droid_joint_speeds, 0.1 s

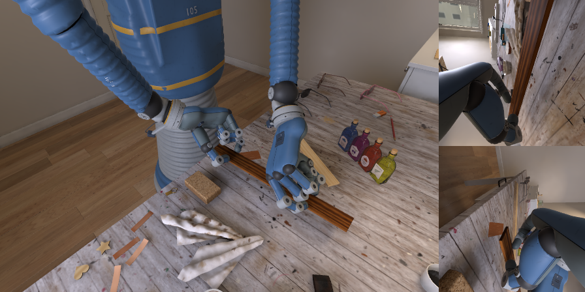R joints 110 38 8 124 -60 48 -94, 570 -247 78, 79 3 -61, -4 100 0, 19, tips 30 44 176, 31 106 178, 11 72 101, -19 69 90. L joints 96 -23 21 61 -14 24 -76, 840 -240 78, 79 2 -61, -3 100 -1, 20, tips 30 -43 176, 31 -106 178, 11 -72 101, -18 -68 90. Torso joints 323. Camera 931 -667 623, -53 52 -67, 72 69 -4

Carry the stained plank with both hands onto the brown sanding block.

[0.36, 0.36, -0.55, 0.04, -1.04, -0.13, 0.42, 0.97, 0.000, 0.000, 0.000, 0.000, 0.000, 0.000, 0.000, 0.000, 0.000, 0.000, 0.000, 0.000, 0.06, 0.05, 0.55, 0.36, 1.23, 0.38, -1.34, 0.97, 0.000, 0.000, 0.000, 0.000, 0.000, 0.000, 0.000, 0.000, 0.000, 0.000, 0.000, 0.000, -0.007]
